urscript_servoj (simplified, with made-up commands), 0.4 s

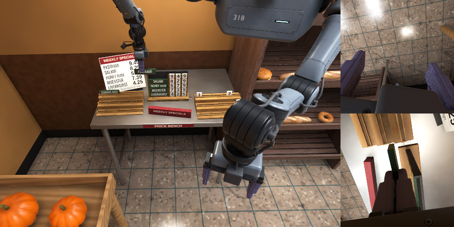R joints -44 107 -83 116 37 -8 -24, -78 -557 247, 0 0 -100, -94 -35 0, 7. L joints 38 -16 -19 75 -1 -115 26, 568 -3 392, 0 0 -100, 0 -100 0, 94. Torso joints 669. Base. Camera 852 -40 857, -69 -26 -68, -34 94 -2
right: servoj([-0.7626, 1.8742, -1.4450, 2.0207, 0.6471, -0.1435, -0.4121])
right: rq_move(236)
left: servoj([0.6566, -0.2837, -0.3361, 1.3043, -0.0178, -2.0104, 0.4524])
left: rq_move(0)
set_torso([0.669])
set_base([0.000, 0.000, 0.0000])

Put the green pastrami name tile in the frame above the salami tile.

right: servoj([-0.8015, 1.7559, -1.5530, 2.0929, 0.8125, -0.2368, -0.5911])
right: rq_move(255)
set_base([0.000, 0.000, -0.0003])
